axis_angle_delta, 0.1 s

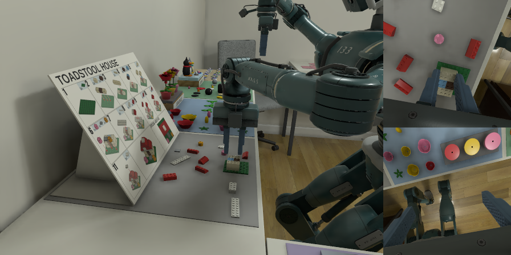R 329 -208 258, 0 0 -100, 0 -100 0, 110. L 395 230 44, 0 -3 -100, -100 -4 0, 25. Base. Camera 367 942 363, 18 -92 -35, -98 -20 1

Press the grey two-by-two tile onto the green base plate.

right position: 0.0 0.0 0.0
left position: 1.4 -0.4 0.3; rotation: 0.00 0.06 1.00 9.0
base: 0.0 0.0 0.0
